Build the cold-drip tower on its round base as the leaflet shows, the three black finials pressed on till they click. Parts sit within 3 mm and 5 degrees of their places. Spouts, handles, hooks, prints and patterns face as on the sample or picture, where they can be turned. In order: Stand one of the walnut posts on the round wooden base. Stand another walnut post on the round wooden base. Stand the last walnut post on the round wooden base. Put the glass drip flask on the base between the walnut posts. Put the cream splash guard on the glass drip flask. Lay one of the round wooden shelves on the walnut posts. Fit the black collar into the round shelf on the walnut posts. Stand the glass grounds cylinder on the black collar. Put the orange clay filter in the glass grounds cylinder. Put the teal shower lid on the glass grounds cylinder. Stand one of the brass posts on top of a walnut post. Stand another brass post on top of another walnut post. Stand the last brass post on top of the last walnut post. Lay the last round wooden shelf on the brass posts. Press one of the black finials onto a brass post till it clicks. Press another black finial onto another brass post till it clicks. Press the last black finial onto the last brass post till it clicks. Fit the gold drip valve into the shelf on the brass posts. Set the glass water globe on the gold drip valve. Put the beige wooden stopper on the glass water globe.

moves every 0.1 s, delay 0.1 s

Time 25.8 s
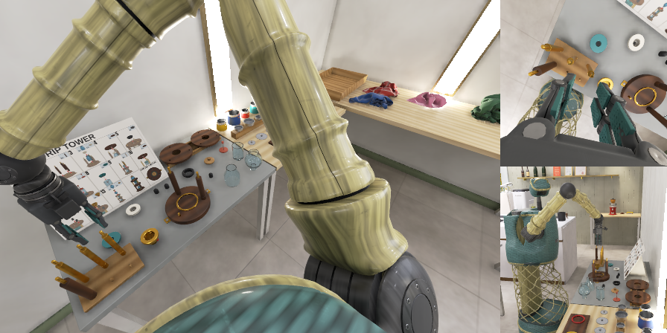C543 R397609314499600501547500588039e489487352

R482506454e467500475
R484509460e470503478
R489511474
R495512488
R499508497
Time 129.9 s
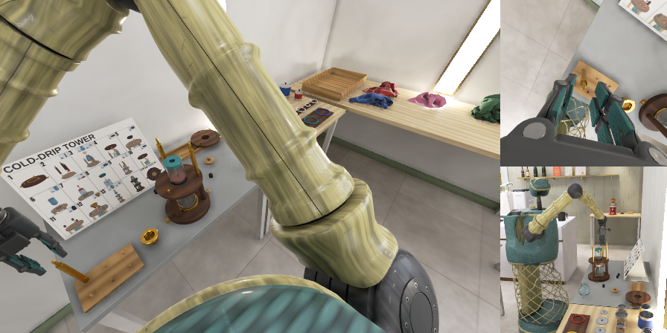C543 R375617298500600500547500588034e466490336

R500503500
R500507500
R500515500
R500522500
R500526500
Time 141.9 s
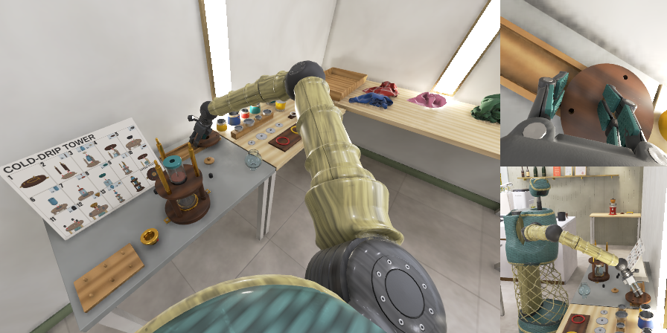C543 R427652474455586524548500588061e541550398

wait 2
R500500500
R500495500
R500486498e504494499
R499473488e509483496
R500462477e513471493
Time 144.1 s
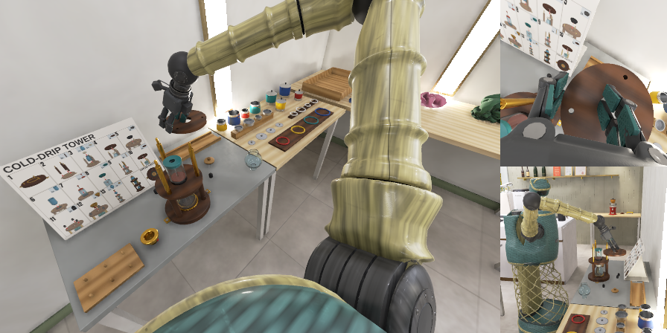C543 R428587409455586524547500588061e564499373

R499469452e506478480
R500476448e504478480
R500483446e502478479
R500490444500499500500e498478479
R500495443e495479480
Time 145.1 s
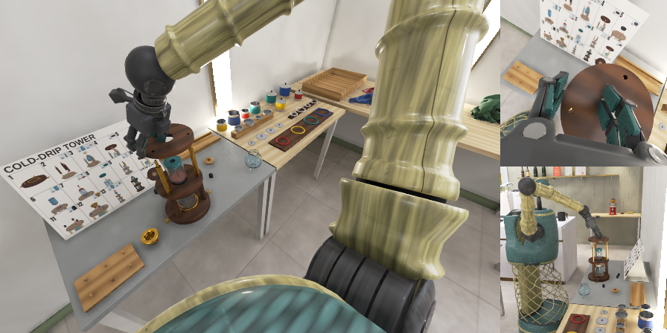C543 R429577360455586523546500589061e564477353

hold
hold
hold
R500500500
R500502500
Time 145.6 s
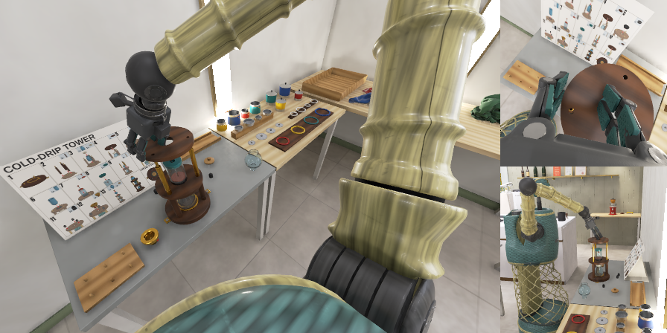C543 R428578359455586523546501589061e563477353

R500503499
R500504499
R500504499
R500504499
R500504499
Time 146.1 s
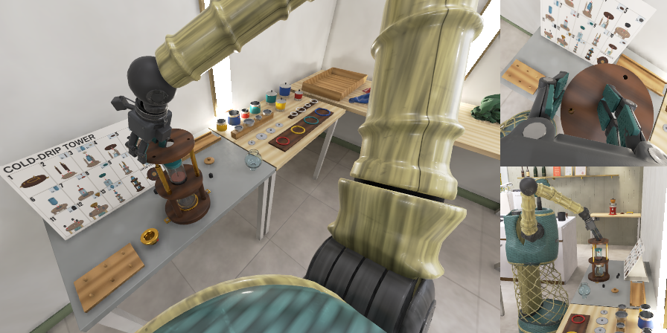C543 R429580359455586523546501589061e562477353

R500505500
R500505500
R500504500
R500504499
R500504499
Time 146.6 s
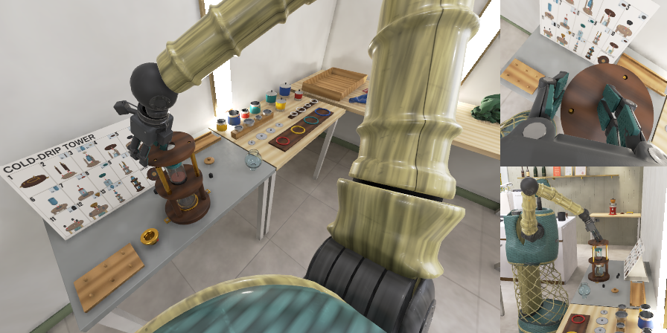C543 R429583359455586523546501589061e560477353

R499504499
R499504500
R500505500
R500505500
R500503499
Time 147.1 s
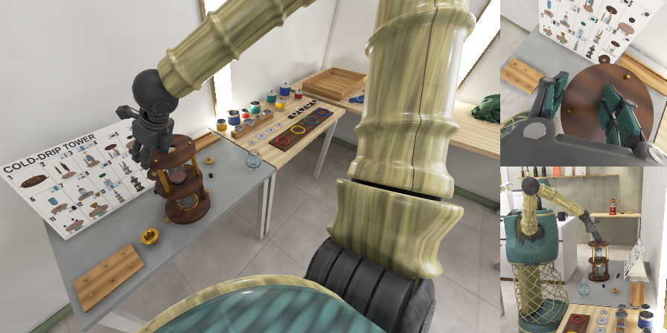C543 R428586359455586523546501589061e558477354

hold
hold
R500500500
hold
R500500500500500500511
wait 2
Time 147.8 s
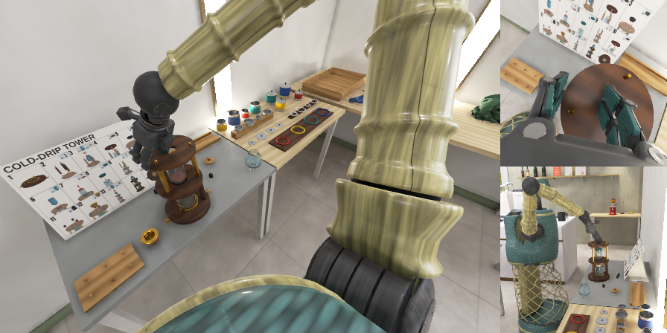C543 R428587359455586523546501589061e558477354

hold
R500496499e504503502
R500490500
R499482501
R498475502499501499500
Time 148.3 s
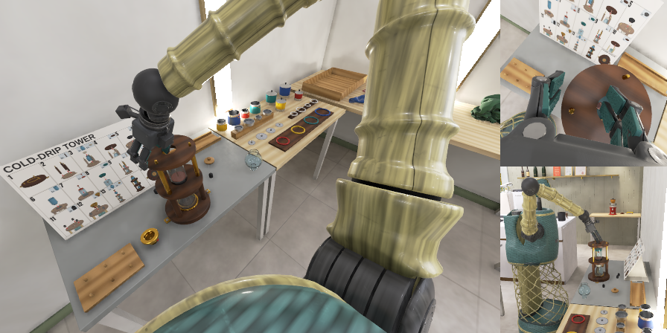C543 R429585359455586523546501589072e560477354

R496476505496503496495
R493484510492506493500
R490493514490509491491e484508513
R489499516488510490500e477509515
R489501516487510490496e473509514
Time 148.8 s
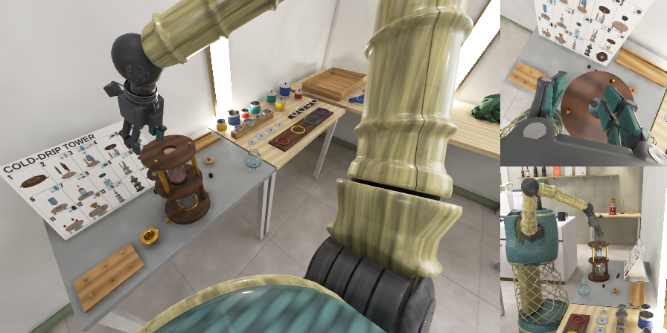C543 R426575363464592517554505584061e558478356

R488502517488511490500e471508513
R488502517488511489495
R488502517488511489500
R488503517488511489495
R489503517488511490500
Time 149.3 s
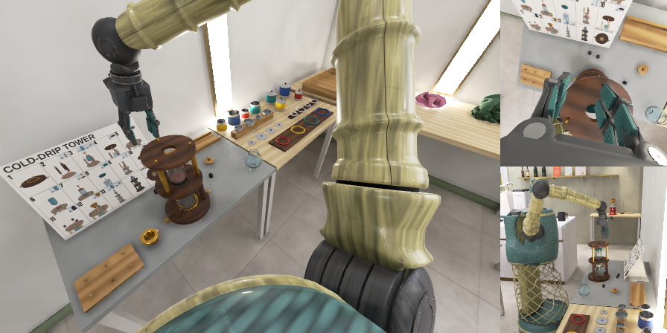C543 R420576373485599500571511570052e543483362

R489503517487510490496
R489503517487510489500e469517513
R488504517488511489495e467519512
R488506517488511489500
R488507516488511490495
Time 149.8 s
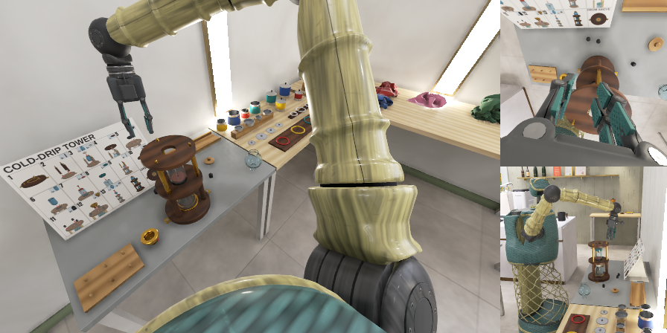C543 R414577382503597477585510551037e525491369

R488508517488511490500
R489512516488510490497
R490516514490509491500
R493525510493507493500
R497536505496504496500e487524512
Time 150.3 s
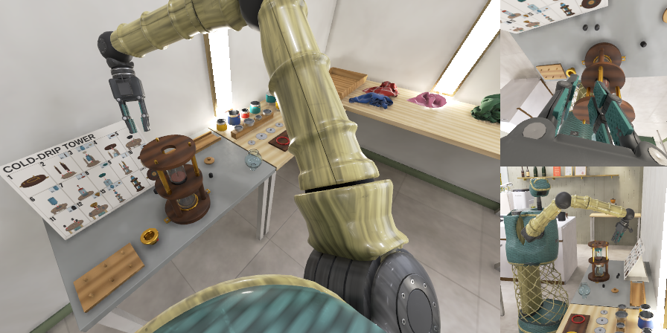C543 R408583391513588455595502533029e508503374

R499547501e492525513
R500554501e493524512
R500556500500500500500e492523510
R500556499e491524510
R500556499e491526510
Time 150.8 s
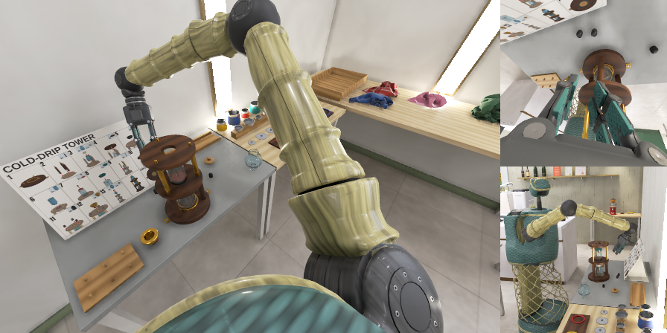C543 R407608393515585450596500529029e502516380

R500556500
R500554500
R500550500
R500540500e493523506
R500527500
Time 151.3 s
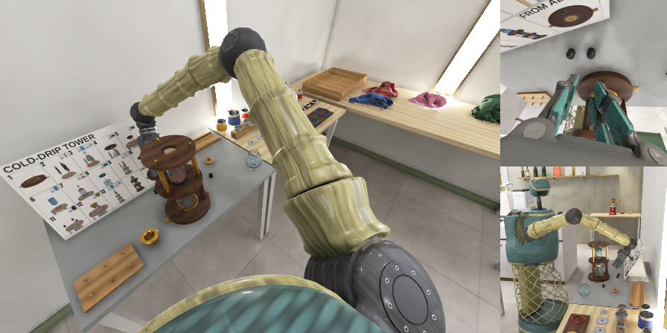C543 R407638393516585450596500529029e496530384

R500514500
R500504499
hold
hold
hold
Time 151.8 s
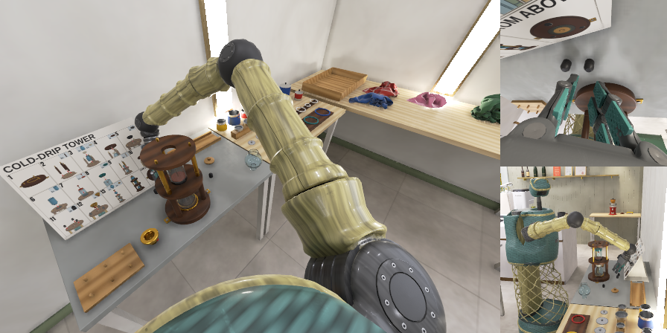C543 R407645393515586451596500529029e495535385

R500500500
hold
R500504499
R500510499
R500518500
R499523500
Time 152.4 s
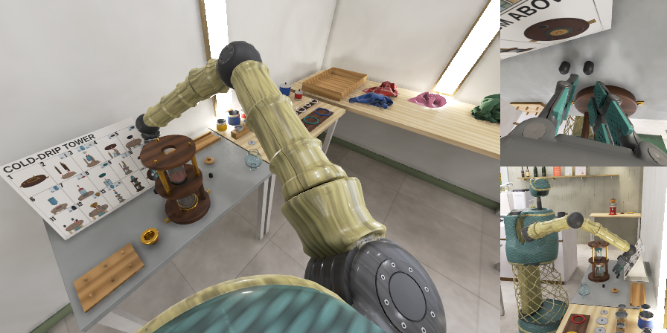C543 R407647393515586451596500529029e494536385

R499519499
R500512499500500501471
R500505500
R500502500500500500500
hold
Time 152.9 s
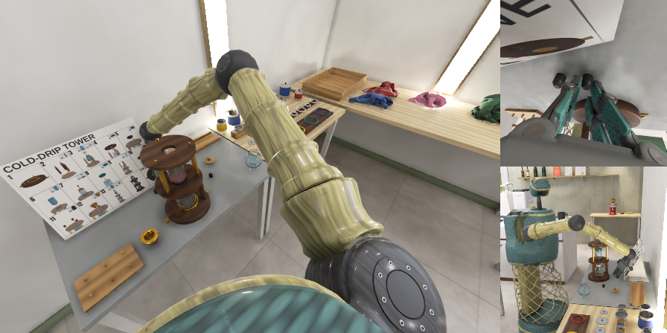C543 R407656393515586450596501529018e492541386

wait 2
R500500500
R500495500
R500486500e506494501
R500472499
R501460499
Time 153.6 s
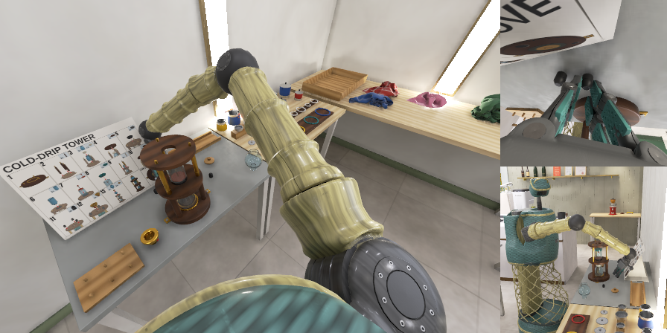C543 R407653393515586450596500529017e493540386

R502452498
R502447498e514471494
R503445498e515472494
R503446498e514473493
R503446497e513473491
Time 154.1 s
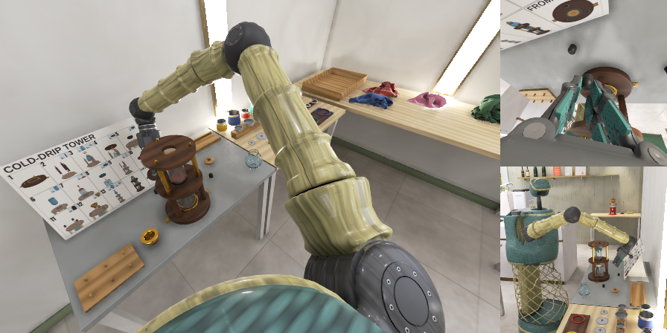C543 R408628392515586451596500529017e500525383

R503446497e512474491
R503446497e512475490
R503446498e511476490
R503449497e510478490
R504453497e510480491
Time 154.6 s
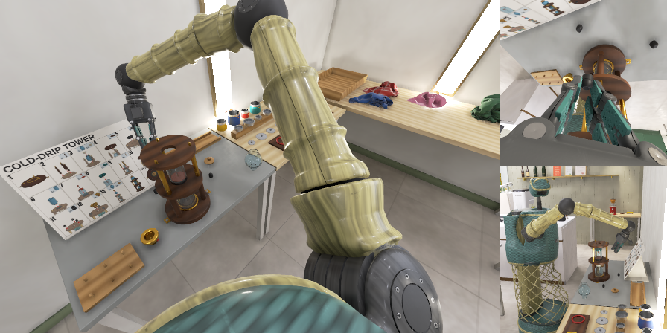C543 R410599390515586451596501529017e507510378

R505464496e509485493
R506474495
R511479491
R518477487
R524476483
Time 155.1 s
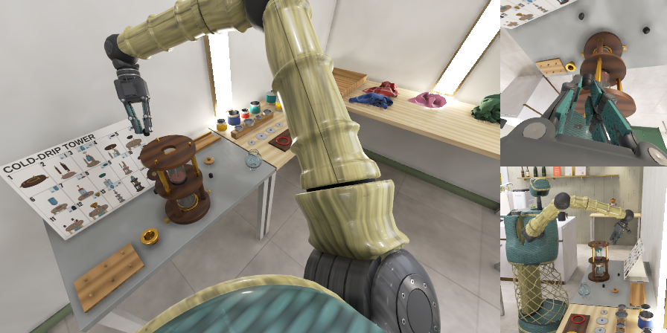C543 R413581388515586450596500529017e513502374

R525478482e530484494
R520490485e524491497
R514504490e515498500
R507513495e506503503
R502514498
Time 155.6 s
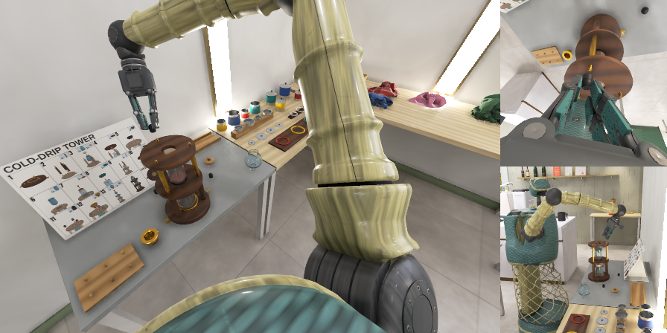C543 R424574380515586450596500529017e526495372

R500509499
hold
hold
hold
R500501499
R500503498
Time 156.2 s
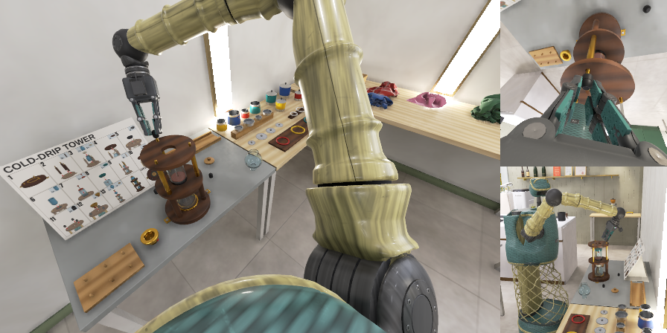C543 R425577380515585450596500529017e526496373

R500504499
R500504500
R500505500
R500505499
R500505499
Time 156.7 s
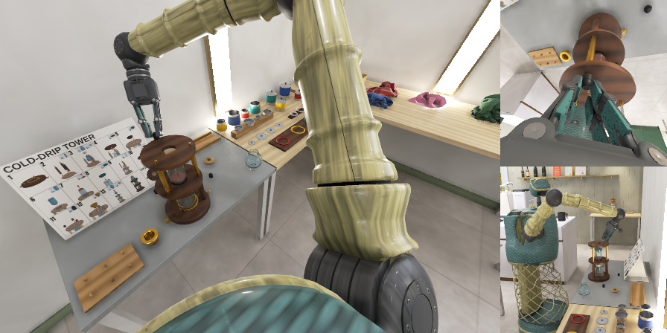C543 R425579379515585450596500529017e526496373

R500504500501500500500
R500504500
R499505499
R500506499
R500508500
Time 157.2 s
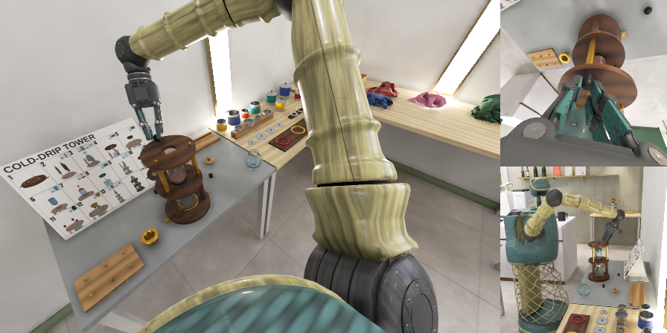C543 R425582379515586451596500529017e526497373

R500510500
R500512500
R500514500
R499501501
R500499500
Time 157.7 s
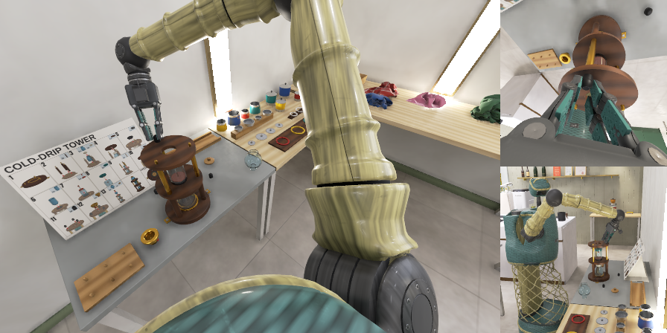C543 R424582380514586451596501529018e525497374

hold
hold
R500499499
hold
R501500500500500500516
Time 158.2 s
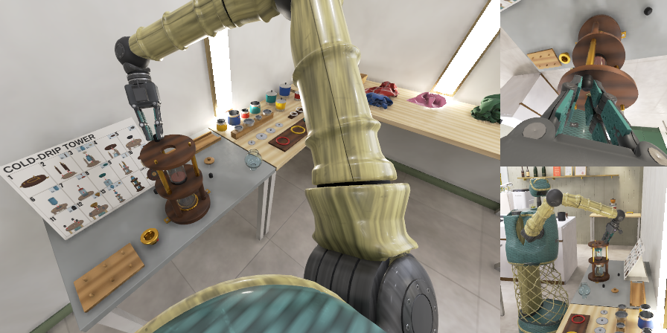C543 R425582379515586451596500529017e525496373

R501499499
hold
hold
R499499500
R500493500
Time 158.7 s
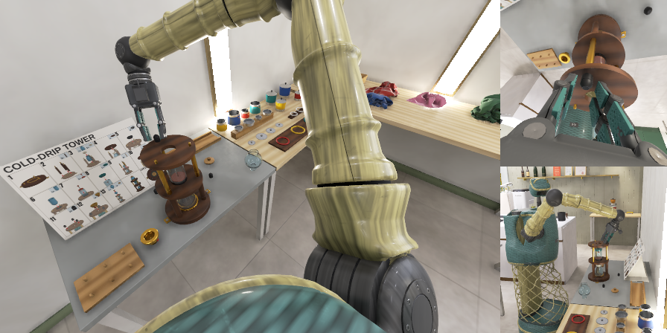C543 R425582379515586451596500529034e526496373

R500485499
R498474499500501500500
R494471500500502500500e500493495
R484481503500504500500
R476497505499506500497
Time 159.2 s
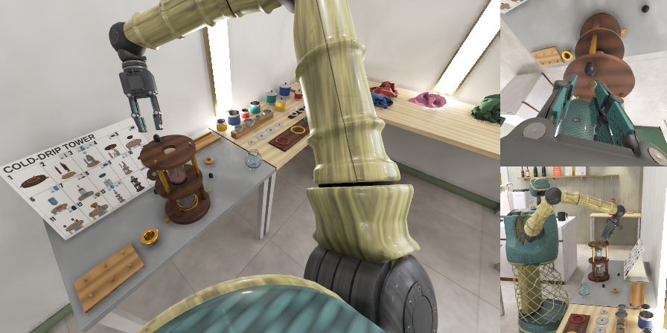C543 R424572379514586451596500528034e526493371

R470510506499508500500
R471519506500508500500
R473529505500508500500
R476539504500507500500e478520509
R481549503500505500500e482523512
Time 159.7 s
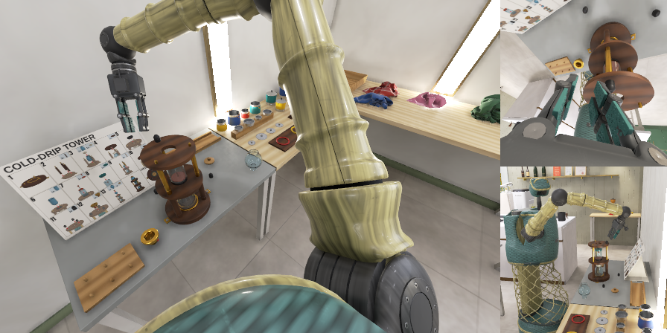C543 R410578382508585449599500515031e514498372

R487554502500504501500e485524512
R491556502500503501500e486524511
R493556501500502500497e486525511
R493556501500502500500e486526511
R493556501500503500500e486527510
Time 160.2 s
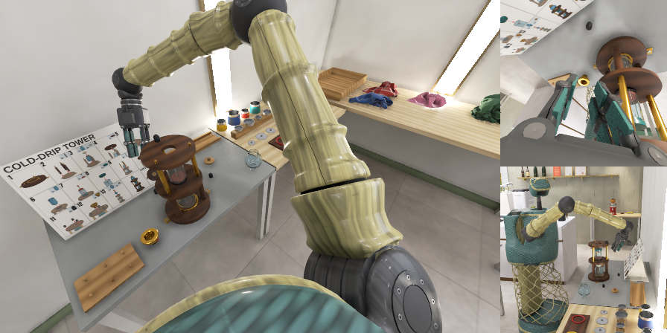C543 R403606384504585448600500508028e504511377

R493556501e485529509
R493554500501502501500e484528508
R493551500501502501500e486527507
R494544501501502501500e487525506
R496532501e492520505
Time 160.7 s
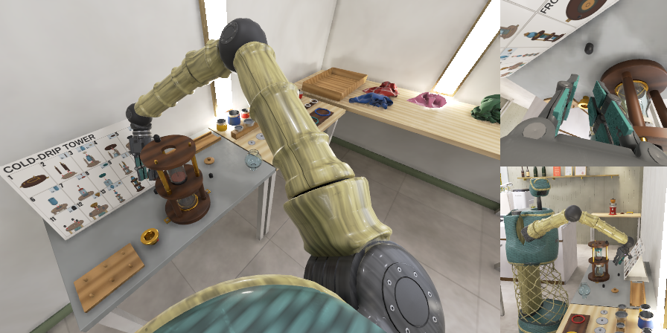C543 R399636384502585447600500504028e496526382

R497519500500501500500e495512502
R498507500
hold
hold
R501500500
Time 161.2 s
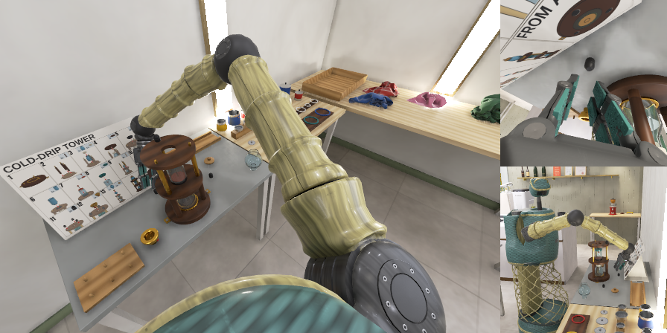C543 R397645385501585447600500503028e493532383

hold
hold
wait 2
R500505500
R500511500
R500518500501500500500
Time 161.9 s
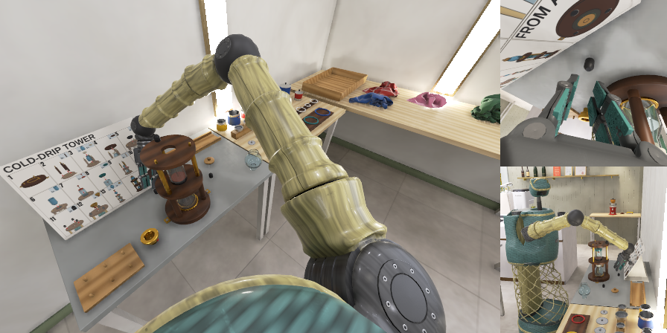C543 R397646385501585447600501503028e493533384

R499522501
R499519500
R500512500500500500472
R500505500
R500502499
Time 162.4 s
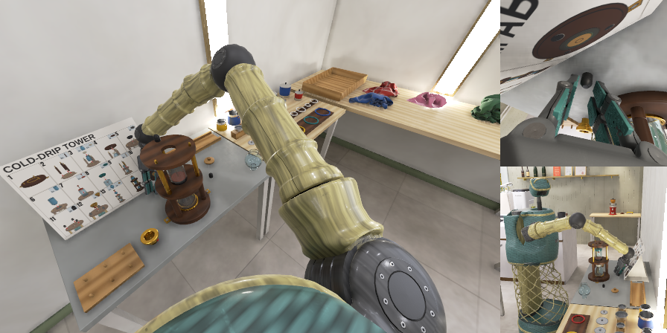C543 R397655385501585448600500503023e490538384

hold
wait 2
R500500499
R500495499
R500487499
R500472499e508485499
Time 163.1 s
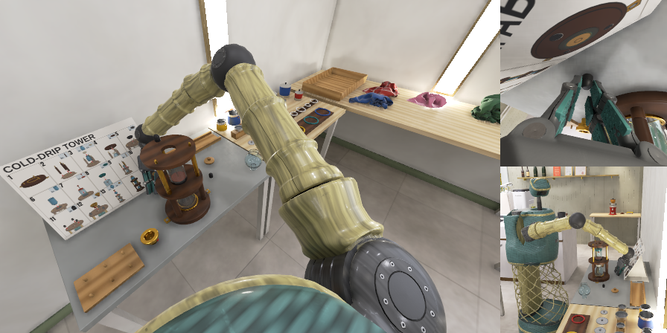C543 R397654385501585448600500503017e490537384

R501459498500499500500e512477497
R504450497500497500500e513471494
R506447495500495500500e513469492
R506446494500494500500e513469491
R506445493500494499500e512471491
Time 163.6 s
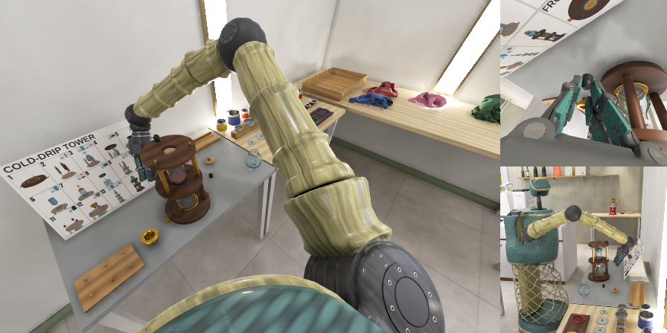C543 R399631384503586449600501508017e496524382

R507445493499494499500
R508446493499494499500
R508446493499494500500
R508446493500493500500e512476489
R508447493500493499500e511479490
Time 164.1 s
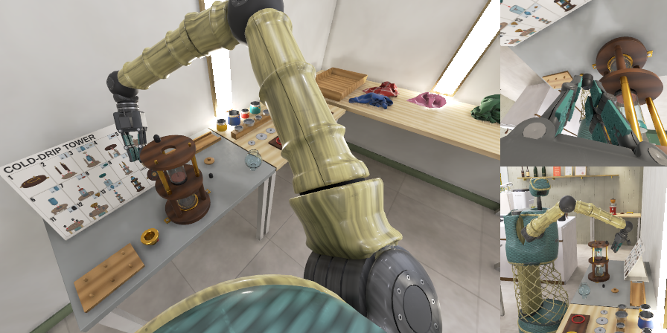C543 R403602380509586449598501519017e504509376

R508450492500493499500e510480489
R509458491499492499500
R511468489499490500500
R512479489500489500500
R514486488500489499500
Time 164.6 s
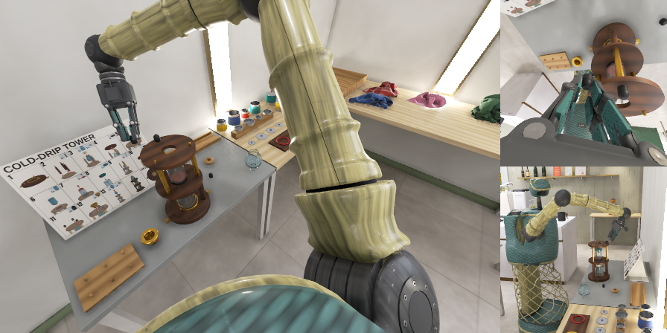C543 R409579375517586451594501534017e509498370

R517490485500487499500
R519492483500484500500e510493498
R522493481500482500500e511494499
R523493480500481500500e511493497
R524493479499481499500e511492496
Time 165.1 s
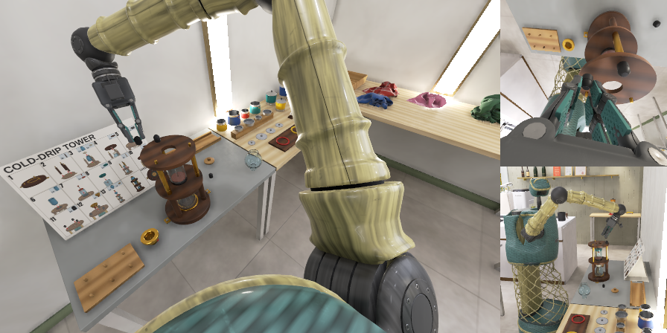C543 R419575366530586459581500559017e515493368

R523493479499481499500e510492496
R523495480500481499500e511492496
R522497481500481500500e511494496
R519503483500484500500e509497498
R515508487500488499500e505500501
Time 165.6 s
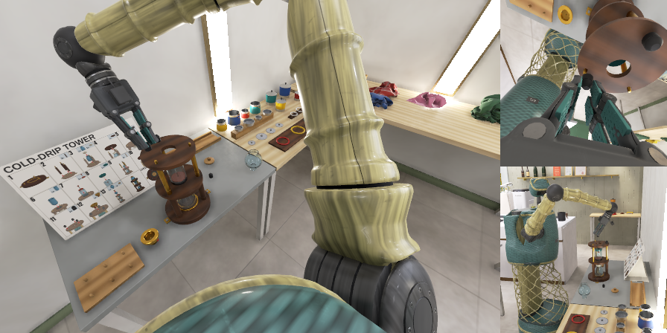C543 R431572356542586472555500583017e521489366

R508512492500493499500
R503513496500497500500
R501509499
hold
hold
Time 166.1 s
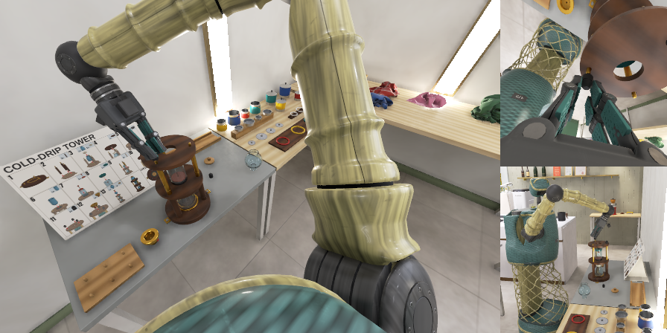C543 R435578353545586476548499588017e522490367

hold
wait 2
R499501500499499500500
R498503500
R498504500
R499505500
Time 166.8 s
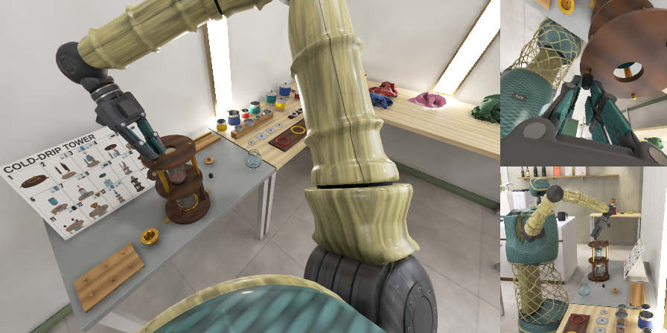C543 R435578353545586476547500588017e522490367

R500505499
R501505499
R500505500
R500505500
R500505500
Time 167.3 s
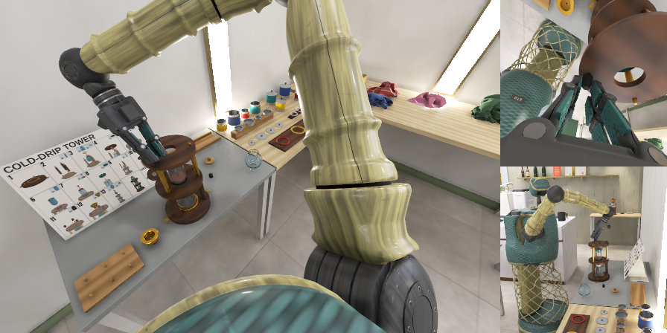C543 R434581353546586476547500588017e521491368

R500505500
R500507500
R500509500
R500511500
R501512500
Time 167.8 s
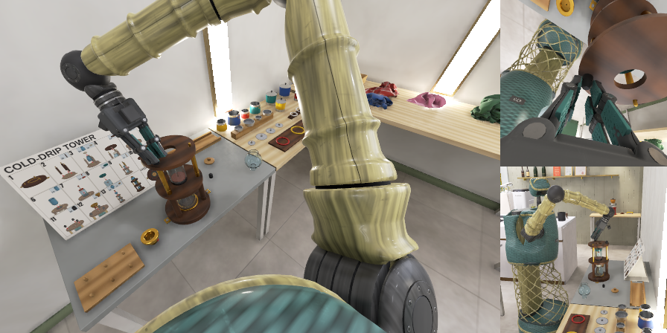C543 R434582353545586476547500588017e520491368

R501514500
R500500501
hold
hold
hold
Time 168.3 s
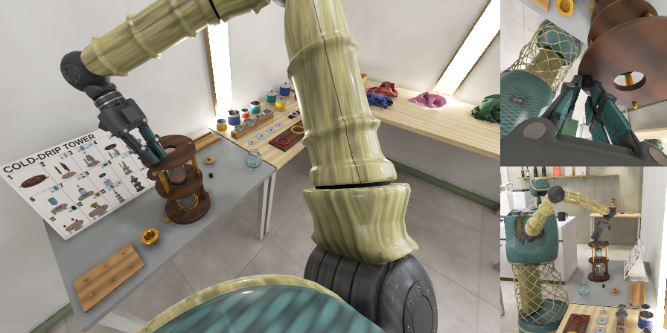C543 R434582353546586475547501588017e521491367

R500499499
hold
R501499499500500500516
hold
hold
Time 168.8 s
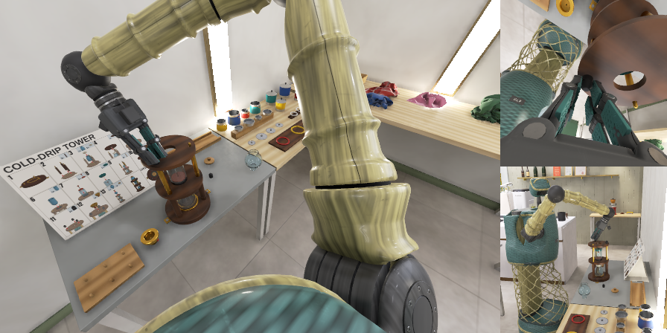C543 R434582353545586475547501588022e521491368

hold
R499496500
R500490500
R500482501
R501475502501500500500e508493496
